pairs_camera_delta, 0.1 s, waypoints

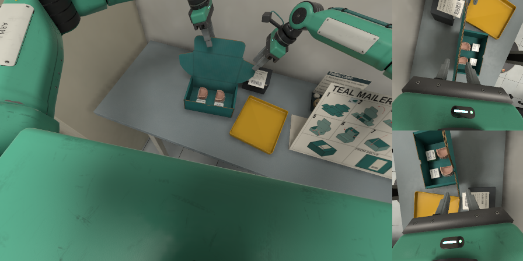R 247 -276 672, -40 32 86, 23 -87 43, 40. L 55 -350 629, 34 49 80, -23 87 -43, 40. Base. Camera 686, 0 -45 -89

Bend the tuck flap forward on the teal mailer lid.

R: position x=-5 y=+4 z=+9 rotation rx=-0.3 ry=+0.3 rz=+0.4 grip=-20 | L: position x=+2 y=+2 z=+3 rotation rx=-0.2 ry=-0.3 rz=-0.4 grip=-20 | base forward=+0 left=+0 turn_left=-0.1
